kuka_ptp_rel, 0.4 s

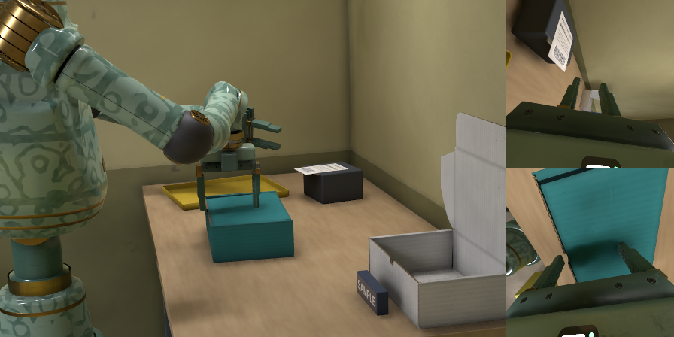R joints 56 11 -74 91 94 -118 26, 397 -1 937, -2 1 -100, 100 -5 -2, 101. L joints 18 49 -26 84 142 -29 -3, 563 304 1010, 78 -60 -19, 2 -28 96, 36. Torso joints 434. Base. Camera 160 -1687 1377, 17 96 -21, 98 -18 -5

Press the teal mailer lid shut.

R: PTP_REL {A1 -0.03, A2 0.02, A3 0.01, A4 -0.01, A5 -0.04, A6 0.03, A7 -0.06}
R: GRIP(100.5)
L: PTP_REL {A1 -1.42, A2 -3.23, A3 3.34, A4 -7.04, A5 -0.92, A6 -4.04, A7 8.39}
